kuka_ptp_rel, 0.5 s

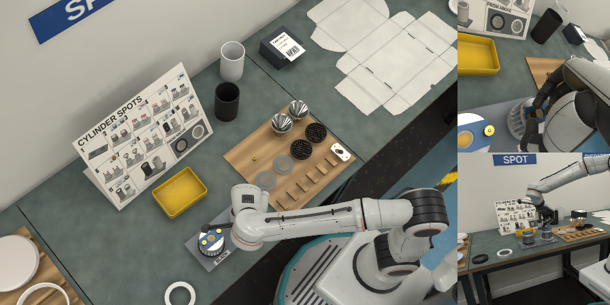R joints -43 3 107 -65 92 78, 489 218 90, -2 0 -100, 61 -79 -1, 7, tips 24 46 155, 25 88 157, 9 61 105, -14 57 94, -30 55 85. Torso joints 325. Base. Camera 214 678 1566, 26 -36 -89, -76 -65 4

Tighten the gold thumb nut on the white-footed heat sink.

PTP_REL {A1 8.45, A2 -13.73, A3 13.90, A4 18.92, A5 -38.47, A6 -34.33}
GRIP(7.2)
